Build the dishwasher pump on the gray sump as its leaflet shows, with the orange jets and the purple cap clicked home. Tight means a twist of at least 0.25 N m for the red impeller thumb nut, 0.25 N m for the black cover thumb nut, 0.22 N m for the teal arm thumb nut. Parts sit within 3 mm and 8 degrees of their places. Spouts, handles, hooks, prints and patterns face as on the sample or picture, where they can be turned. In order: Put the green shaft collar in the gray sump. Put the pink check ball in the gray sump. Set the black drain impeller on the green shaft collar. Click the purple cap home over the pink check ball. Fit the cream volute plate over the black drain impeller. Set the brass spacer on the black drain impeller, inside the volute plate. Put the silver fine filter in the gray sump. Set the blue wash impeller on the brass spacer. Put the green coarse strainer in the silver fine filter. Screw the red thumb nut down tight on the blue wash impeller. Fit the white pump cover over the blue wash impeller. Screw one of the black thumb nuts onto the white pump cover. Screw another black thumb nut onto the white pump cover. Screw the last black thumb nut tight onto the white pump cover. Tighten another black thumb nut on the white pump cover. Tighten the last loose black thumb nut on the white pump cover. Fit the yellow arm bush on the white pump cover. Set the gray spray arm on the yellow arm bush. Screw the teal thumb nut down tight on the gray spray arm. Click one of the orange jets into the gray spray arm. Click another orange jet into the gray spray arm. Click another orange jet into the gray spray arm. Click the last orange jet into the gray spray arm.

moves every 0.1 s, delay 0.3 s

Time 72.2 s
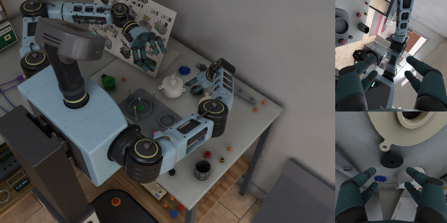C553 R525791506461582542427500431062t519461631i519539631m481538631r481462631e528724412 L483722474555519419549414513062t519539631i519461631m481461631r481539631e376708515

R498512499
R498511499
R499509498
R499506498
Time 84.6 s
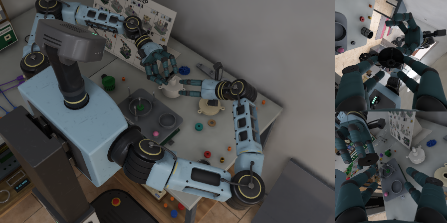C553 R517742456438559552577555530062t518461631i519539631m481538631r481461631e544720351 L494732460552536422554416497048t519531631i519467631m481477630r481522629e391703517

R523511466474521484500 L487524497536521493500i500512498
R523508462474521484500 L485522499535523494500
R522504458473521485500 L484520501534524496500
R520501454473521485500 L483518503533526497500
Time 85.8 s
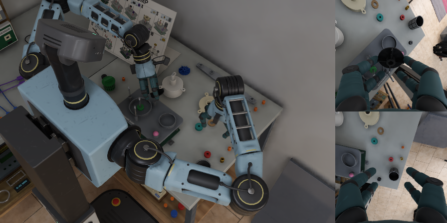C553 R537748420498600504584504446062t518461631i519539631m481538631r481461631e543709343 L479753462516594470494471405048t519531631i519468631m481478630r481521629e404684513

L478495512521533512500
L479492512519532513500t500493499i500512498m500501500r500499500
L482494510515526513500
L485499508511520510500
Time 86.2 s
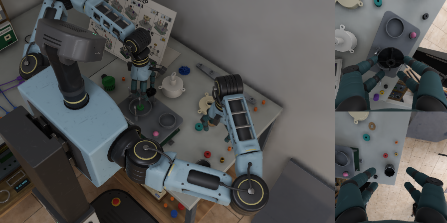C553 R537748418500600500583500444062t518461631i519539631m481538631r481461631e543709344 L472753466501600493460493408048t519532631i519468631m481478630r481522629e409678509

R499499500500500499500 L489509505507513507500
L493520503504508505500
L496527501i500510498m500499500r500501500
L498528500t500494499
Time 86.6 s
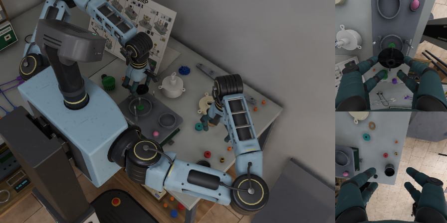C553 R537748418500600500583500444062t518461631i519539631m481538631r481461631e543709344 L466752470489599511436501423048t519531631i519468631m481479630r481521629e413676506

L499522499m500498500r500502500
L498513499m500499500
L498506499t500493499i500511498m500501500r500499500
Li500512498r500498500
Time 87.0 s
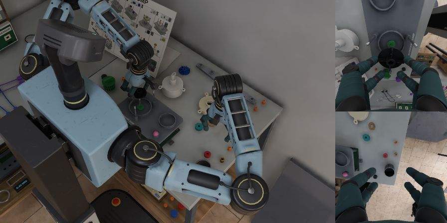C553 R537748418500600500583500444062t518461631i519539631m481538631r481461631e543709344 L465760471486598514433501426048t519532631i519468631m481478630r481521629e417679507

Lm500502499
hold
hold
Li500511498m500499500r500501500
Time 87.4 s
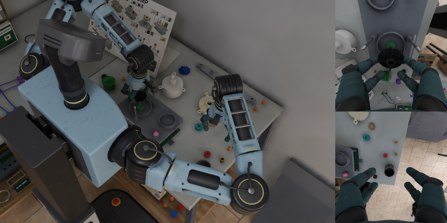C553 R537748418500600500583500444062t518461631i519539631m481538631r481461631e543709344 L465762470486598514433501426048t519531631i519468631m481479630r481521629e418680507

R498500500
R497500500 L498499501t500494499
hold
hold
Lt500492499i500512498m500501500r500499500
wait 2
L498501500t500493499
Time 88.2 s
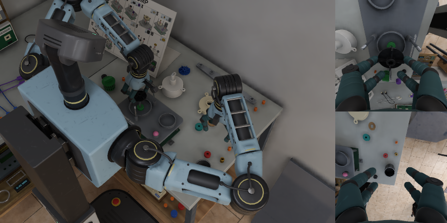C553 R537748418500600500583500444062t518461631i519539631m481538631r481461631e543709344 L465762471486598514433501426047t519531631i519468631m481480629r481521629e417680507

L498503500i500511498m500499500r500501500
L497505500501499500500t500494499m500498500
L497506501501498500500i500510499m500498501r500502501
L497507501r500501500
L498507500t500493499i500512498m500501500r500499500
L498507500i500513498e502500500
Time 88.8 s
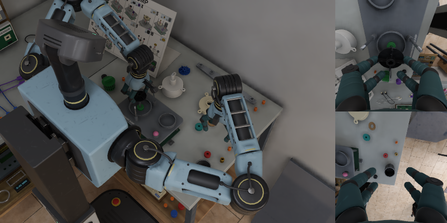C553 R537748418500600500583500444062t518461631i519539631m481538631r481461631e543709344 L465763471486598514433501426048t519531631i519468631m481479629r481521629e418680507

L499507500
L499507500i500512498
L499507500i500511498m500499500r500501500
L498507500t500494499i500510498
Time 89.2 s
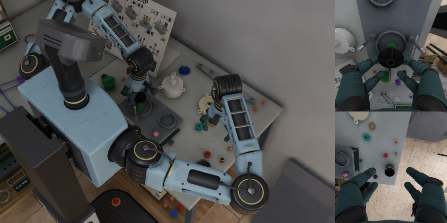C553 R537748418500600500583500444062t518461631i519539631m481538631r481461631e543709344 L464766471485598515434501425048t519531631i519468631m481479629r481521630e418680507

L498507500
L498506499
L499506499t500493499i500512498m500501500r500499500
L499507499
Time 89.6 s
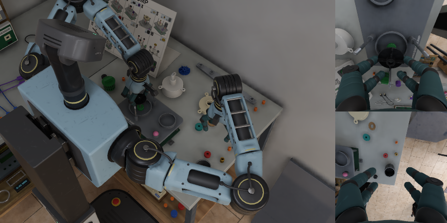C553 R537748418500600500583500444062t518461631i519539631m481538631r481461631e543709344 L465768471485598514434501425048t519531631i519468631m481478629r481522630e419681507

L499507500i500513498
L498507500i500512498
L498507500
L499507500
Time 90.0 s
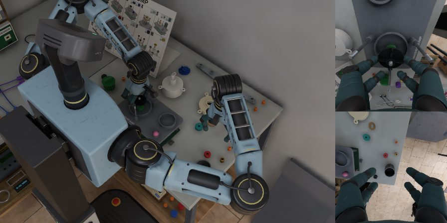C553 R537748418500600500583500444062t518461631i519539631m481538631r481461631e543709344 L465770471485598515434501425048t519531631i519468631m481479629r481521630e420682507

L499507500t500494499i500510498m500499500r500501500
L499507500m500498500r500502500
L499507500
L499507500m500499500r500501500
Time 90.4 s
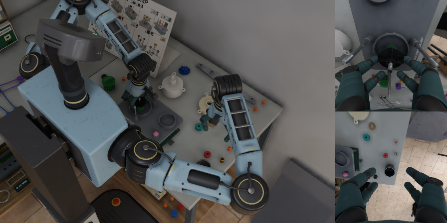C553 R537748418500600500583500444062t518461631i519539631m481538631r481461631e543709344 L464773471485598515434501425048t519531631i519468631m481479629r481521630e421684507

L499507500t500493499i500512498m500502500r500498500
L498506500i500513498
L498506500
L498505500t500496500i500506499m500500499r500500499
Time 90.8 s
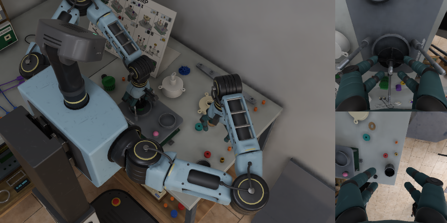C553 R537748418500600500583500444062t518461631i519539631m481538631r481461631e543709344 L465775471485598514434501425048t519531631i519468631m481478629r481522630e422685507

Lt500499500i500499500m500499500r500501500
Lt500502500i500498500m500496500r500504500
Lt500504500i500496500m500494501r500506501
L499500499t500507500i500494500m500487501r500513501
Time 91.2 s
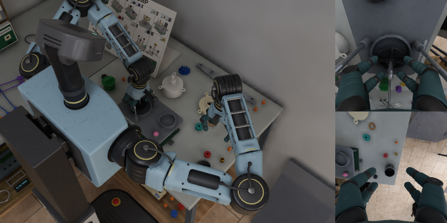C553 R537748418500600500583500444062t518461631i519539631m481538631r481461631e543709344 L464777471485598514434501425048t519532631i519467631m481479629r481521629e422686507

Li500495500m500488501r500513501
Lt500502500i500499500m500490501r500510501
hold
Lt500502500
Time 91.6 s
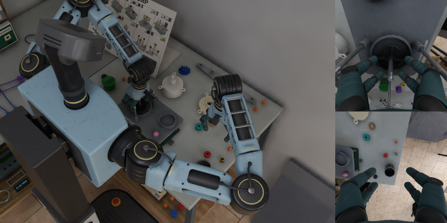C553 R537748418500600500583500444062t518461631i519539631m481538631r481461631e543709344 L464777471485598515434501425057t519536631i519463631m481471630r481529630e423686507

hold
Lt500503500r500501500
Lm500499500
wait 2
L498490500t500504500
L498478500t500496500i500505500m500505500r500495500
L498462500
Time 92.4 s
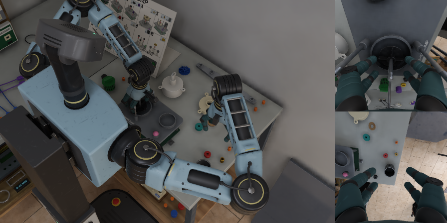C553 R537748418500600500583500444062t518461631i519539631m481538631r481461631e543709344 L465777471485598514434501425057t518536631i519463631m481463631r481537631e423686507

L495450502t500495500i500505500m500505500r500495500e477476500
L485446508499501499500t500499500m500502500r500498500e462476503
L472449516498501498500t500495499i500508499m500508499r500492499e445481507
L457464525497502498500t500498500i500503500m500502500r500497500e428494513
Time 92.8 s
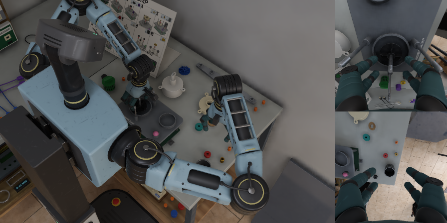C553 R537748418500600500583500444062t518461631i519539631m481538631r481461631e543709344 L464770471486598514434501425050t518533631i519466631m481467631r481533631e419682507

L447482532497502497500t500495499i500507499m500507499r500492499e418508513
L446504538496503497500t500501500i500498500m500498500r500502500e417523511
L450520540496503497500
L455531543496503498500t500502501m500497501e426546502
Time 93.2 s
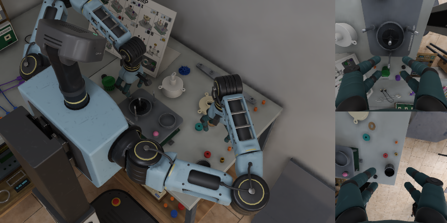C553 R537748418500600500583500444062t518461631i519539631m481538631r481461631e543709344 L456755476488599513433502426042t518530631i519471631m481471630r481528631e398678511

L458536544497503498500e427557496
L456537544498502498500e429561486
R499499499 L452537542498502498500e430557475
L447536539498502498500
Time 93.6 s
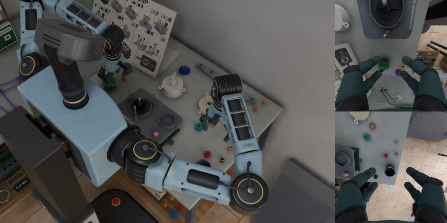C553 R537748418500600500583500444062t518461631i519539631m481538631r481461631e543709344 L441761489493599508431501428044t518531631i519470631m481470631r481529631e373691512

L443535534498502498500
L441535528498502498500
L439535522498502498500
L441534515498502498500
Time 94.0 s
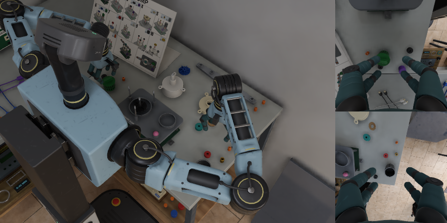C553 R537748418500600500583500444062t518461631i519539631m481538631r481461631e543709344 L427772503496600504429500430045t518531631i519470631m481470631r481530631e351708503

L446532509498502499500e466510451
L456526504499502499500e478501463
L468520501e486494476
L481511499500501500500e493494487
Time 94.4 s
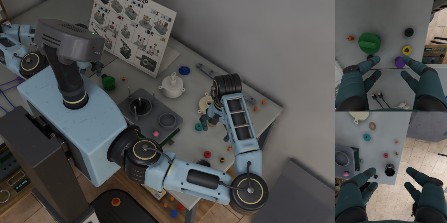C553 R537748418500600500583500444062t518461631i519539631m481538631r481461631e543709344 L409783510500600501427500431045t518531631i519470631m481470631r481530631e336715486

L490505499e498496495
hold
hold
L499500499
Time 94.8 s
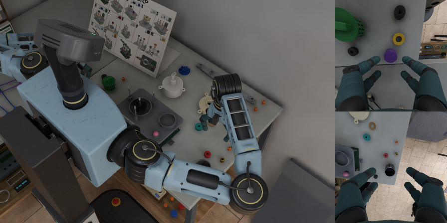C553 R537748418500600500583500444062t518461631i519539631m481538631r481461631e543709344 L400789511500600500426501433045t518531631i519470631m481470631r481530631e332714479

hold
L500503501
L501509505
L501515507
L500518505
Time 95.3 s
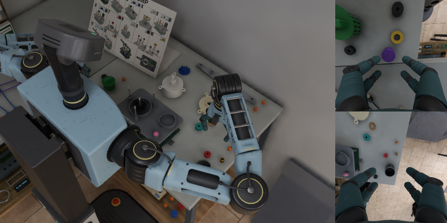C553 R537748418500600500583500444062t518461631i519539631m481538631r481461631e543709344 L399790511500600500426500433045t518531631i519470631m481470631r481530631e332714479

L500518503
L500517500e506495511
L499514499e505495509
Le504494507
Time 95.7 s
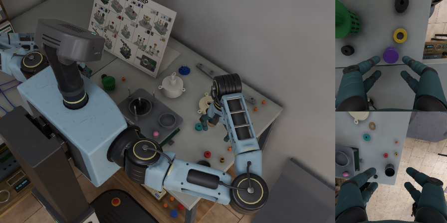C553 R537748419500600500583500444062t518461631i519539631m481538631r481461631e543709344 L399795513500600500426500433045t518531631i519470631m481470631r481530631e334713483

hold
L500501499
Lt500488500i500511501m500512500r500489501
hold
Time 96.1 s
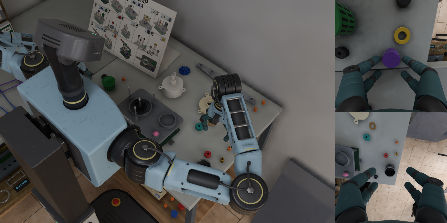C553 R537748418500600500583500444062t518461631i519539631m481538631r481461631e543709344 L399798513500600500426500433045t518531631i519470631m481470631r481530631e335711485

Lt500488500i500512500m500512500r500488500
Lt500495498i500509497m500508497r500493497
Lt500484493i500526489m500521490r500479490
Lt500475487i500539478m500532480r500468481
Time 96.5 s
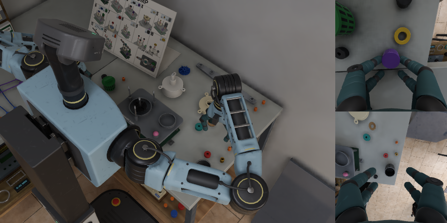C553 R537748418500600500583500444062t518461631i519539631m481538631r481461631e543709344 L399798513500600500426500433030t518522632i519476632m481480631r481520631e335711485

Lt500473487i500540477m500529482r500471482
Lt500474487i500541476m500520487r500480487
Li500541475r500480487
hold
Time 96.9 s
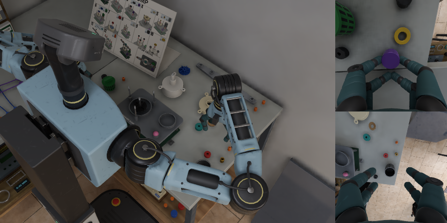C553 R537748418500600500583500444062t518461631i519539631m481538631r481461631e543709344 L399799513500600500426500433027t518520630i519477631m481495625r481505625e335711485

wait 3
L500499499
hold
hold
L501489498
L502478497500499500500
L510466494500497500500
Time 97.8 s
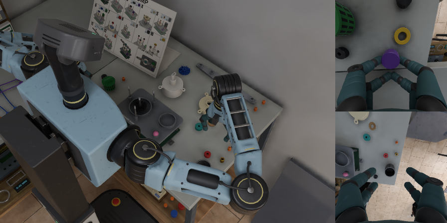C553 R537748418500600500583500444062t518461631i519539631m481538631r481461631e543709344 L399798513500600500426500433027t518521630i519477631m481495625r481505625e335711485

L519458490500494500500e501502501
L532454488500491500500e509503514
L543452486500488500500e519501528
L551452484499487500500
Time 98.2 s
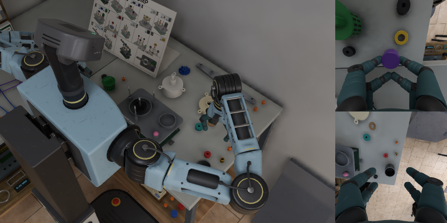C553 R537748418500600500583500444062t518461631i519539631m481538631r481461631e543709344 L402790511500600500428500431027t518521630i519477631m481495625r481505625e334711484

L554453480499487500500
L554454475500487500500
L554456471500487500500
L552457466500487500500
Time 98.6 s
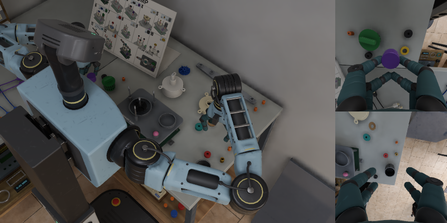C553 R537748419500600500583500444062t518461631i519539631m481538631r481461631e543709344 L416775507500600500438500422027t518521630i519477631m481495625r481505625e342711494

L550459462499488499500
L547460458499488499500e560471531
L545464454499488499500
L541472448500487500500
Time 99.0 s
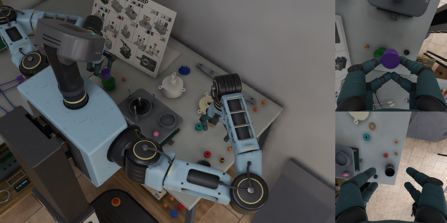C553 R537748418500600500583500444062t518461631i519539631m481538631r481461631e543709344 L433761498500600501449500414027t518521630i519477631m481495625r481505625e357705507

L538482443500486500500
L535491437499485500500
L531497433499484499500e575477503
L527501430499483499500e577477495
